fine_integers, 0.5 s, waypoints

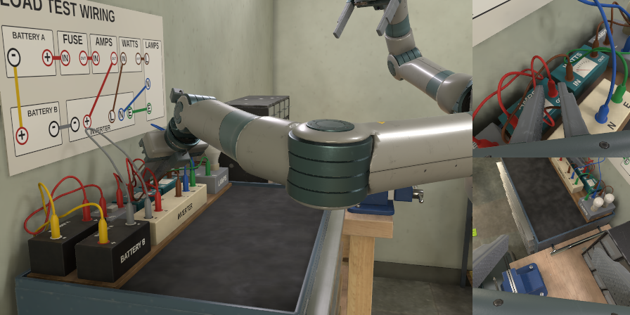R 391 -315 428, 33 56 -76, 86 -51 0, 128. L 821 160 101, 63 -51 -59, -64 -77 -1, 21. Base. Camera 362 1097 344, 26 -94 -20, -96 -27 -1
39146,-31533,42768,-23182,-13199,-8447,12800,82094,15968,10059,24057,-8711,12295,2132,0,0,0

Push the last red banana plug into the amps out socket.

39088,-31455,42799,-23194,-13209,-8450,12800,74704,22070,18555,23973,-8766,12304,4892,1,-1,2
